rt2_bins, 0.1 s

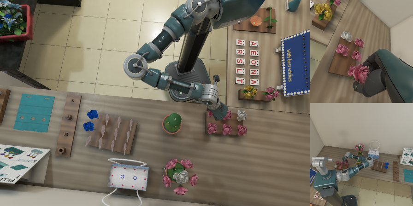R 457 -150 225, 0 -16 -99, 60 79 -13, 16, tips 15 23 124, 15 66 125, 7 44 68, -10 41 60, -22 41 54. Base. Camera 555 -484 1238, -22 6 -97, 28 96 0

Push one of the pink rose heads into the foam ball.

0 129 115 141 130 136 117 251 128 128 128 128 128 128 128 128 128 128 128 128 128 128 128 128 128 128
